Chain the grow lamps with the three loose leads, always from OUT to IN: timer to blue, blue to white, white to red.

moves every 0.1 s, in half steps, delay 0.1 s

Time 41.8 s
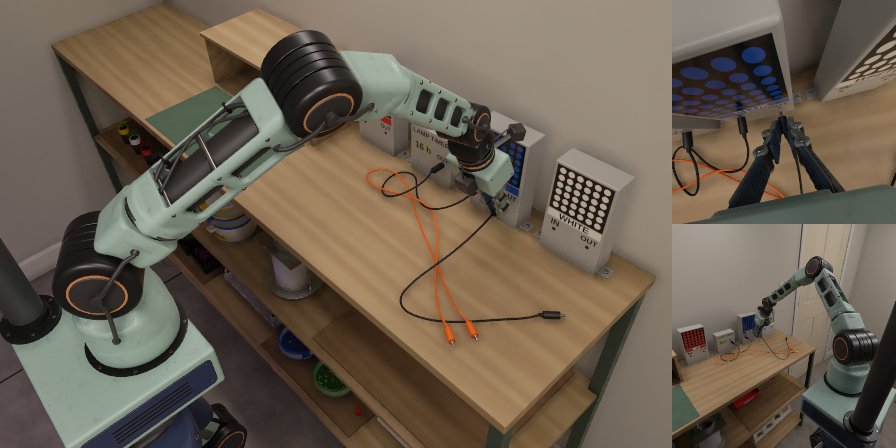C544 R561704465533590528566500425012e486590395

R510500511
R512498511502500499500
R514496511503500497500
R515496514505500495500
R517496516
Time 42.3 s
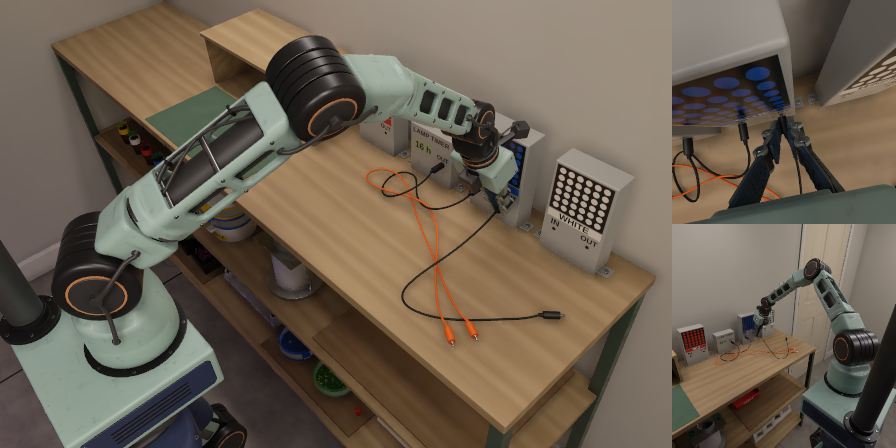C544 R563704466533590528566500425012e487592396

R520496519
R520496519
hold
hold
R517496516
R517496516506500493500
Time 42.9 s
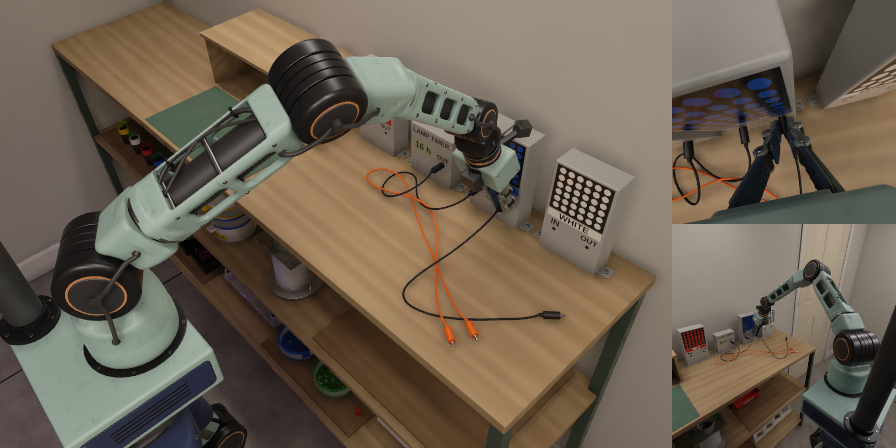C544 R564704467532590528566500425012e488593397

R513496513503500495500
R508498508503500497500
R503498505502500499500
R498500500500500500500
hold
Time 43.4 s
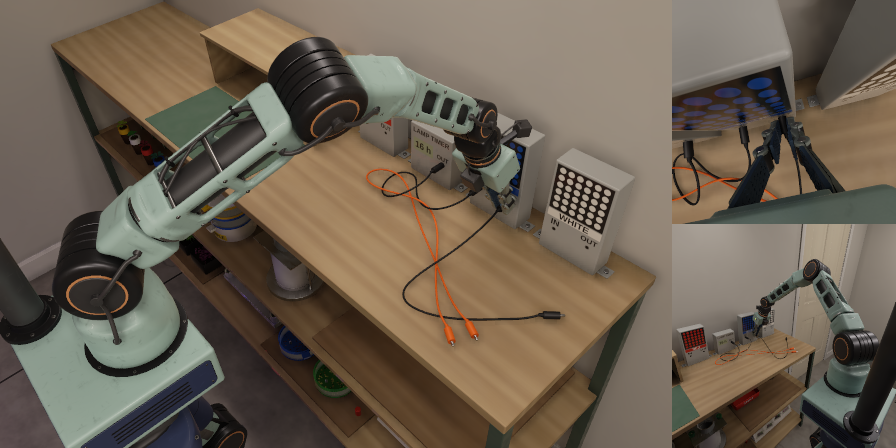C544 R564704467533590528566500425012e488592397

hold
R498500500
hold
R496500499
hold
R494500499
hold
hold
R495500497500500502517
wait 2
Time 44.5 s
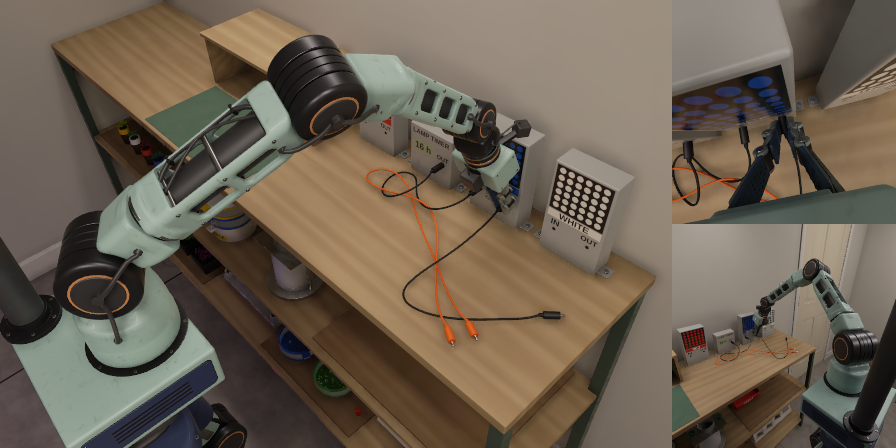C544 R564704467533590528565500424012e487592397

hold
hold
R500498500
hold
hold
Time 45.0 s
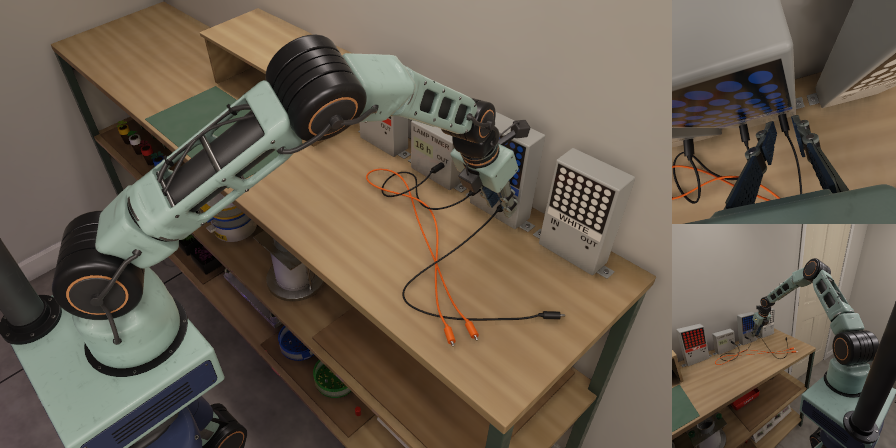C544 R563704467532590528566500425029e487592396

R499496498
R493486494
R489474485500502500500
R488464473500504500500
R494468454500512500500
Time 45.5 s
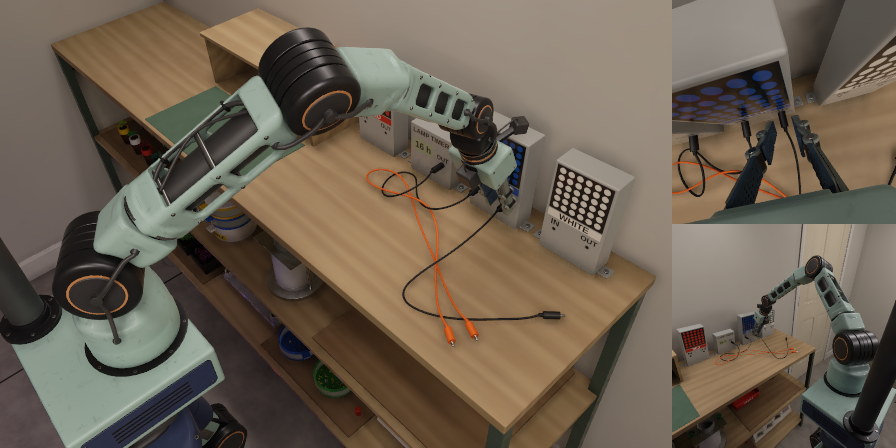C544 R561699464533590527564500423029e484587394

R505482435500522500500
R516498424500528502500
R522506415500532502500
R525510411500532500500
R525510411498534500500
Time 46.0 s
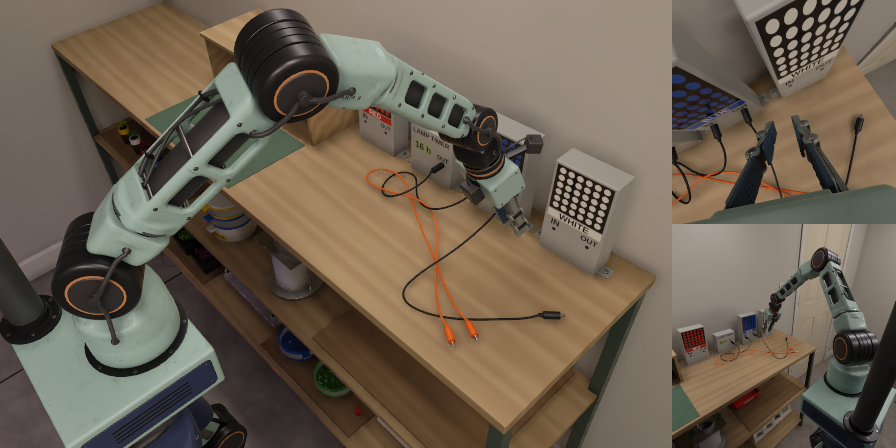C544 R565698443539590519543500410029e480581391

R525510409498536500500
R524508413500534500500
R524508415500532500500
R524512415500534502500e506506493
R521518427498534501500e510510502
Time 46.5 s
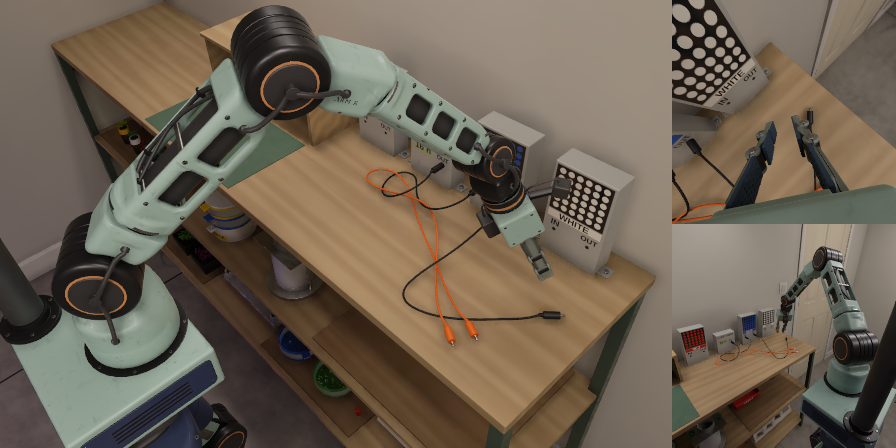C544 R572700419542591505511500401029e480580390

R515524446498530500500e508514518
R507528469498524500500
R503524488500518500500
R503514497500510500500
R500506500
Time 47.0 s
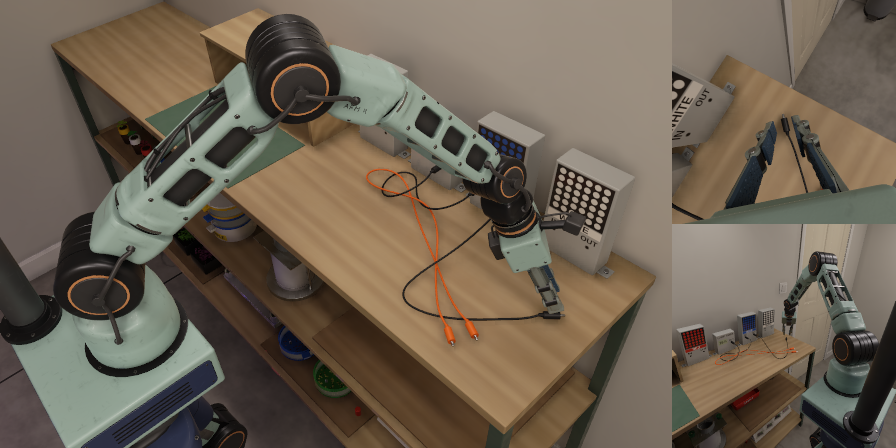C544 R574706410542591496491500400029e482584394

hold
hold
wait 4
R501500502
hold
hold
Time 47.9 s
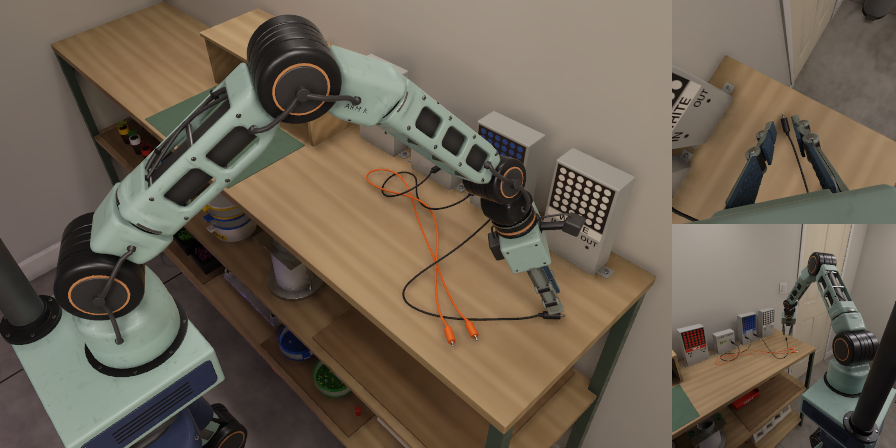C544 R574706411542591496491500400029e482584394

hold
R502508500
R502518500
R502530500
R501536502
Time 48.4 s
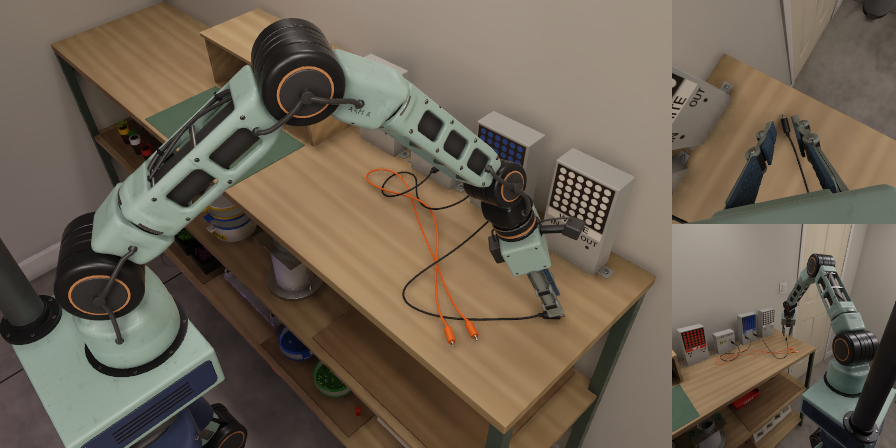C544 R574710411542591496491500400029e483586395

R501536502
R502528500
R500518498
R500508500
R500504500
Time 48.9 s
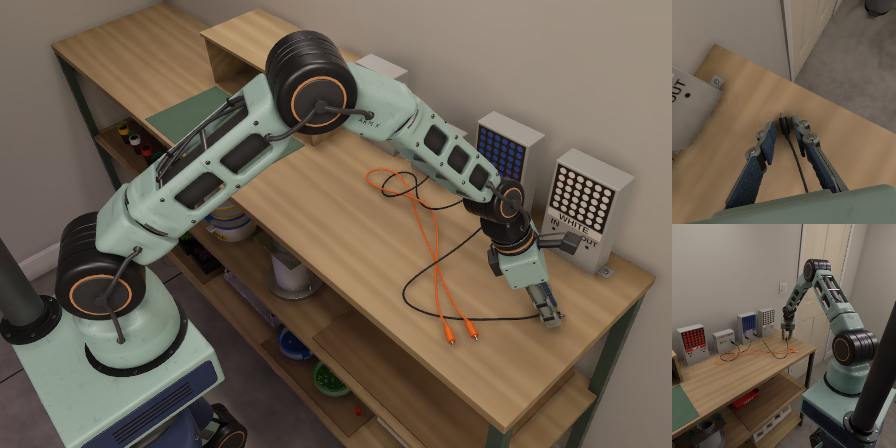C544 R575717411542591496491500400029e486590397

hold
hold
R500502500500500500490
R500502500500500500490
R500502502500500500472
hold
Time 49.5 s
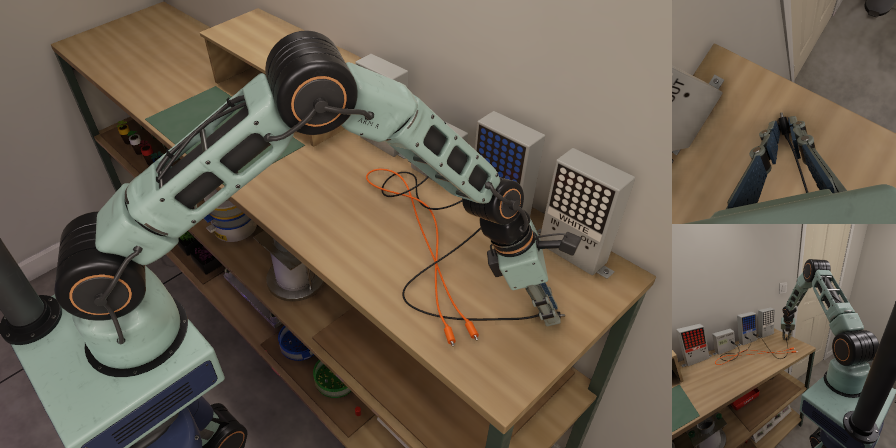C544 R575717411542591496491500400014e486590398

hold
hold
hold
hold
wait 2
R500490500
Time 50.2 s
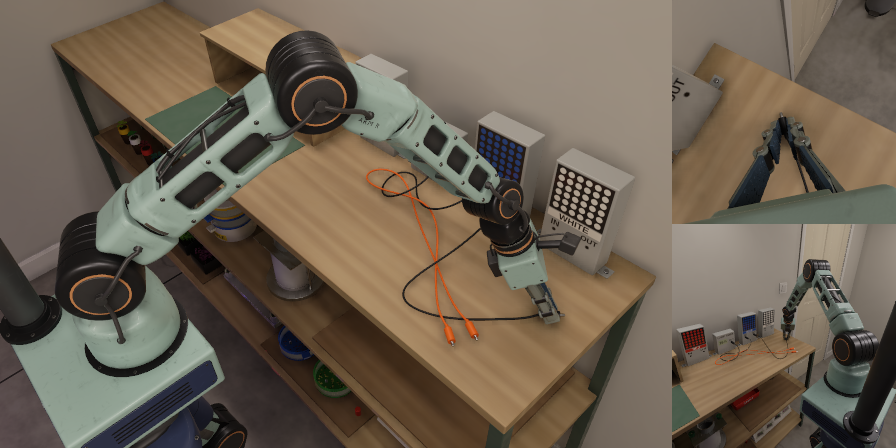C544 R575717411542591496491500400012e486590398

R500478502500498500500
R500466510500494500500
R499462520500486500500
R498470534500476500500
R497482549500468500500
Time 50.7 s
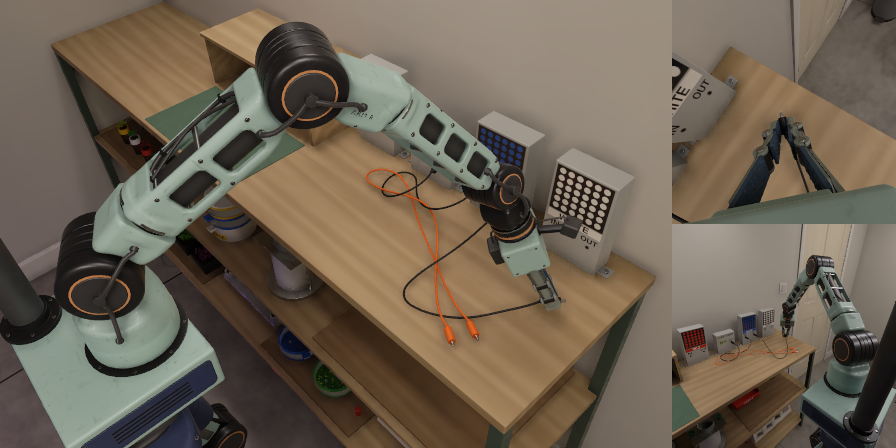C544 R574710414542591499499499400012e484587395

R497488555500464500500
R497488557500462500500
R497486557502462500500
R497486557502462500500
R497488555500462500500
